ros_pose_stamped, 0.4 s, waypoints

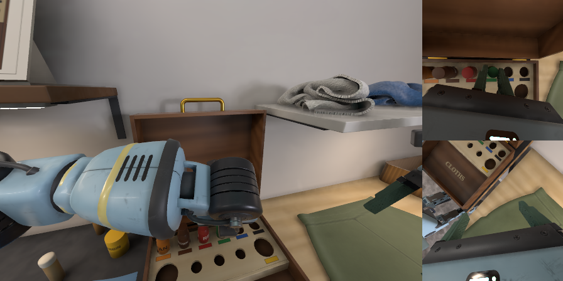R 350 -336 179, 21 40 -89, 88 -47 -1, 110. L 497 -80 84, 50 -6 -87, -10 -100 1, 22. Base. Head -9 20. Camera 237 -14 396, 93 -14 -34, -15 -99 0
right_pose: {position: {x: 0.3498, y: -0.3357, z: 0.1789}, orientation: {x: -0.835, y: -0.498, z: -0.198, w: 0.122}}
right_gripper: {position: 0.1100}
left_pose: {position: {x: 0.4968, y: -0.0799, z: 0.0837}, orientation: {x: 0.965, y: -0.045, z: 0.259, w: 0.017}}
left_gripper: {position: 0.0220}
base: {forward: 0.0000, left: 0.0000, turn_left: 0.000}
head: {pan: -0.149, tilt: 0.350}

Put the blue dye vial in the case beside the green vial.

right_pose: {position: {x: 0.3504, y: -0.3360, z: 0.1786}, orientation: {x: -0.835, y: -0.498, z: -0.198, w: 0.122}}
left_pose: {position: {x: 0.4969, y: -0.0800, z: 0.0814}, orientation: {x: 0.965, y: -0.046, z: 0.257, w: 0.016}}
left_gripper: {position: 0.0360}
